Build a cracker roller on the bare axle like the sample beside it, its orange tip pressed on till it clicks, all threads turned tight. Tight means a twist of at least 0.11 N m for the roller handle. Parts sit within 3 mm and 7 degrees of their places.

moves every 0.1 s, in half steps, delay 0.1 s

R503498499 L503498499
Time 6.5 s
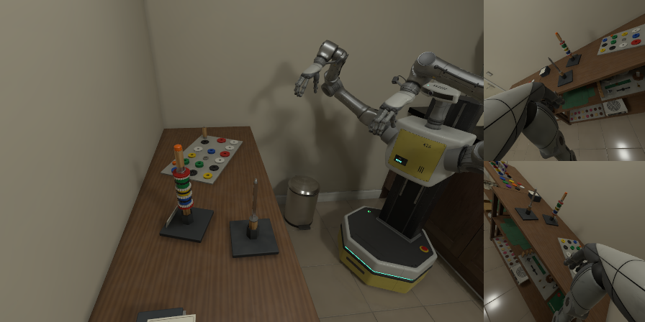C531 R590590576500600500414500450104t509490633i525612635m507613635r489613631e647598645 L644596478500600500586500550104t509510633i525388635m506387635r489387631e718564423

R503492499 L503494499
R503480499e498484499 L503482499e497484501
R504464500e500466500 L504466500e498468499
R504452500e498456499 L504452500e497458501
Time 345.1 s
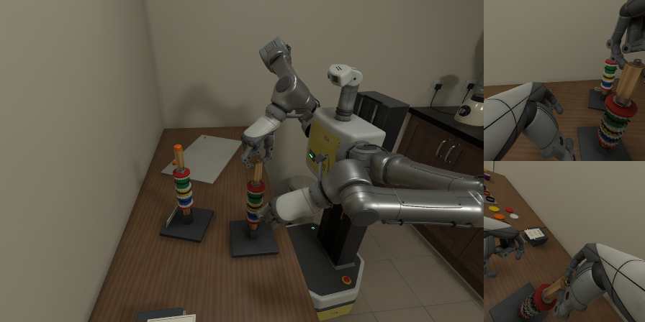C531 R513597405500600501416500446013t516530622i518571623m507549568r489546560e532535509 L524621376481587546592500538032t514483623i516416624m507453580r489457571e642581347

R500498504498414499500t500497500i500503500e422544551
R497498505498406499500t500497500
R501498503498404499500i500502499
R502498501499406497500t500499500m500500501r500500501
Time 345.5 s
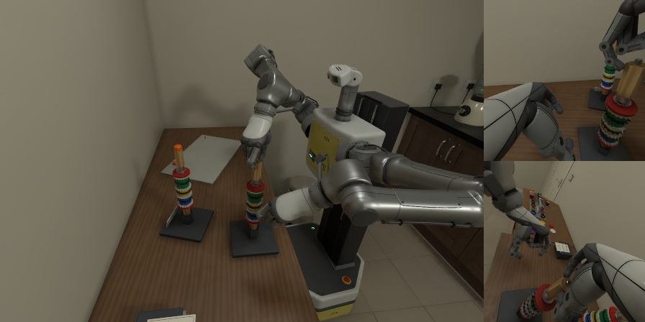C531 R512597405499600501467500406018t516527622i518574623m507549568r489546560e515546519 L524620376481587546592500538032t514483623i516416624m507453580r489457571e642581347

R502498501499406497500i499501500m500499506r500498505e434592490
R501500503499406497500m500498508r500497507
R501498503501404498500m500499508r500497507
R503500504501404498500m500500506r500499506
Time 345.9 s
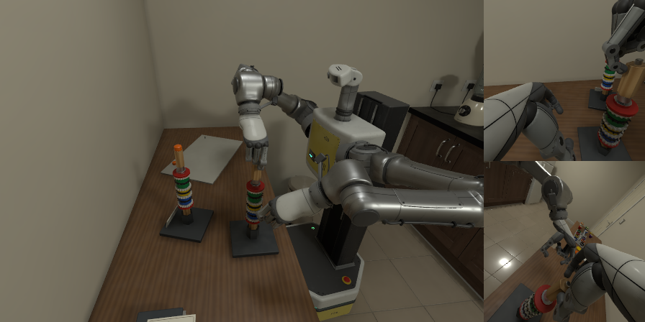C531 R512597405499600500534500406018t516527622i518575623m507547576r489543567e504565514 L524621376481587546592500538032t514483623i516416624m507453580r489457571e642581347

R504500502501404498500t500503500i500497500m500500504r500500505e514560413
R504500502500404500500t500504500i500496500
R505498503501426498500t501504500i501496500
R504500504501462498500t501504500i501496500
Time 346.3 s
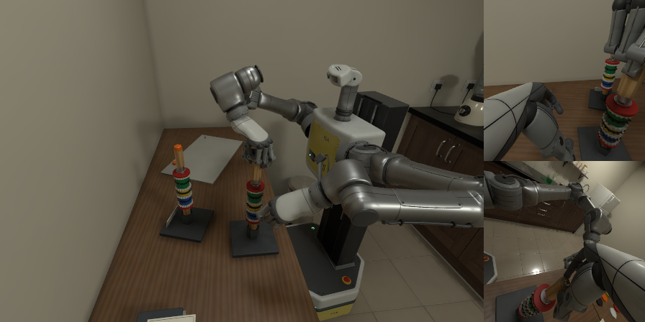C531 R512597405500600499583500445013t516530622i518571623m507547580r489543572e508574496 L524621376481587546592500538032t514483623i516416624m507453580r489457571e643581347

Rt500499500i501496500
Rt500502499i500498499r500500499
R503498504502524501500t501508498i501493497m500500498r500500497
R504498502502568501500t501515496i502488495m500500496e468478569
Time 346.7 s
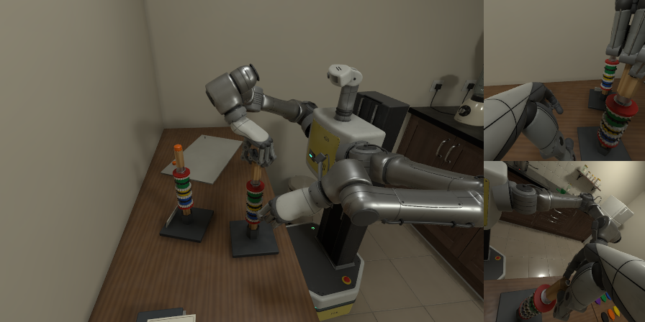C531 R512597405500600500582500443011t516531622i518569623m507547579r489543570e508574497 L524621376481587546592500538032t514483623i516416624m507453580r489457571e642581347

R503498504500600500500t501515495i502487494r500500497
R503498508498610499500t501515495i502486494m500500497r500500497e486434596
R504498506497612501500t501515495m500500497r500500497
R505498503497612501500t501515496m500500497r500500497
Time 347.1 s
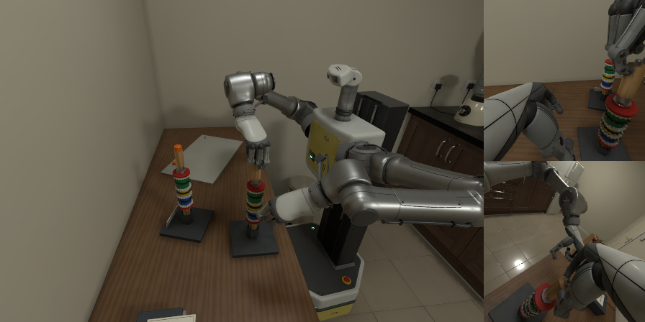C531 R512597405500600501510501401009t517532621i518569623m507547574r489543566e506560516 L524620376481587546592500538032t514483623i516416624m507453580r489457571e643581347

R506498501497600501500t501515496m500500497r500501497e560402523
R504498502497582501500t501515496m500500497r500501497
R503498504497562501500t501516495m500500497r500501497
R501498503499546502500t501516495m500500497
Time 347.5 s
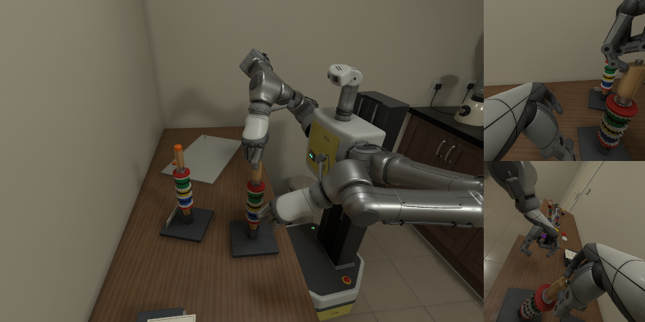C531 R513597405500600500461500408010t516531622i519569623m507547571r489544563e517544519 L524621376481587546592500538032t514483623i516416624m507453580r489457571e642581347

R501498503500532500500t502516495m500501498r500501498e532474485
Rt502516495m500501498
Rt502517494m500502499r500502499
Rt502517494
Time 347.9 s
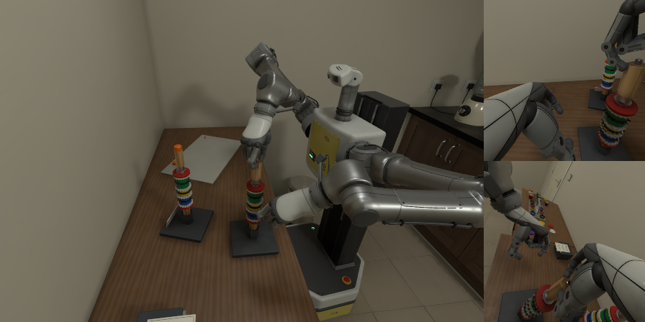C531 R513597405500600500449500414012t516531622i519569623m507548568r489546561e521540517 L524621376481587546592500538032t514483623i516416624m507453580r489457571e642581347

Rt502517494
R501498503t502517494
R501498503500498500500t501513496i501489496 L503496504502500501500t500498499i500502499
R501498503500480500500t500504499i500496499 L500492509507500504500t500497500
R501498503500464500500t500499500i500501500 L496486518514500507500t500494500i501506499m500500498r500500498
R501496503500472500500 L489480526524500510500t500499500i500501500m500500501r500500501
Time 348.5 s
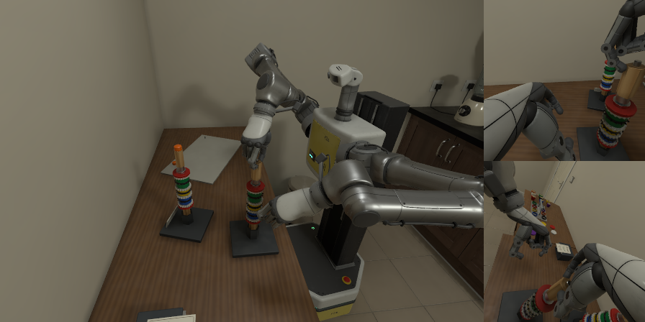C531 R513597405500600500458500409013t516530622i518569623m507549568r489547560e517544519 L524620377480585549592500538029t515480623i516418624m507453580r489457571e643581347

R501490503i501500500 L489476530530500512500i500499500m500500501r500500501
R499468506 L491472531533500514500
R491448513t500498500i500502500 L492472534533500514500
R467444535500502500500t499495500i499506500m500500501r500499501e500492522 L489472535533500514500
